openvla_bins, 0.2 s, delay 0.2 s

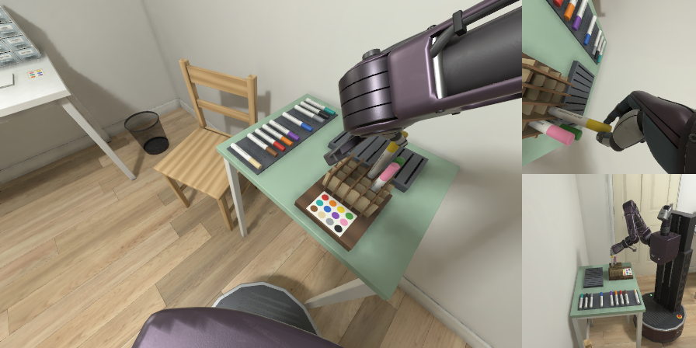R 247 -68 335, 78 43 46, 5 -77 63, 5, tips 14 26 104, 13 50 105, 6 38 54, -8 36 48, -18 34 44. Base. Camera 409, 0 -61 -79

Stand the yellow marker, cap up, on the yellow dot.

128 128 128 128 128 128 0 128 128 128 128 128 128 128 128 128 128 128 128 128 128 128 128 128 128
